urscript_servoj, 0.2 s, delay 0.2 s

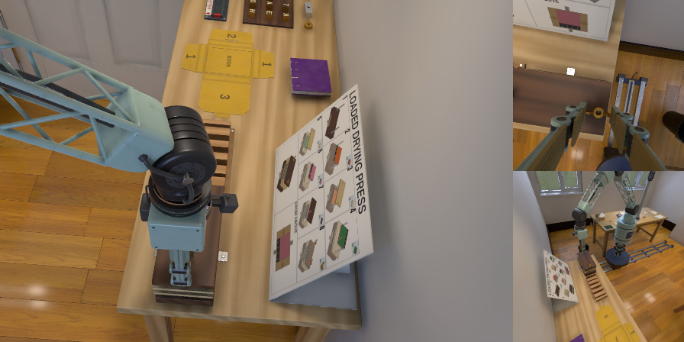R joints 70 46 86 0 48 19, 325 -826 160, 0 0 -100, -100 0 0, 47. Torso joints 155. Base. Camera -70 -893 995, 60 -6 -80, 3 -100 10
servoj([1.2283, 0.8066, 1.5003, 0.0015, 0.8395, 0.3380])
rq_move(187)
set_torso([0.155])
set_base([0.000, 0.000, 0.0000])

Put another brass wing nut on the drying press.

servoj([1.2284, 0.8143, 1.5043, 0.0016, 0.8273, 0.3381])
rq_move(204)
